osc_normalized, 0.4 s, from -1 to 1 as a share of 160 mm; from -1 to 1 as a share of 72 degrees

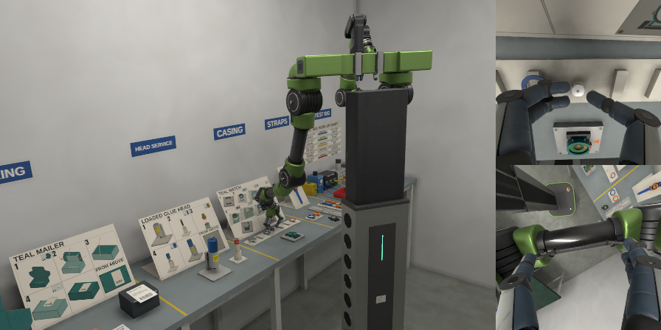R 276 -196 1652, 0 0 -100, 100 0 0, 126, tips 0 -75 146, 12 74 147, -12 74 147. L 510 250 819, 1 -3 -100, 44 -90 3, 21, tips 0 19 129, 12 -19 131, -12 -18 131. Base. Camera -1396 833 1673, 95 -22 -23, -24 -97 -6

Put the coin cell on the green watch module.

[0.000, 0.000, 0.000, 0.000, 0.000, 0.000, -1.00, 0.000, 0.000, 0.000, 0.000, 0.000, 0.000, 0.000, 0.000, 0.000, 0.000, 0.000, 0.000, 0.000, 0.000, 0.000, 0.77, 0.000, -0.010, 0.004, 0.000, 0.015, 0.001, 0.000, 0.006, 0.005, 0.000, 0.000, 0.000]
